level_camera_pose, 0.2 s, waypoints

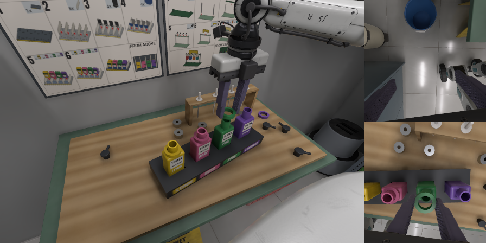R 134 306 389, 0 100 -1, 93 0 37, 43. L -400 408 -122, 0 100 0, 85 0 53, 128. Base. Head -32 42. Camera 507, 0 67 75, 100 0 0
R534577347500600499593500537043 L400602219500600500585500553128 B500500500 E500500

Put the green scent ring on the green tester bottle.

R534580348500600500593500537030
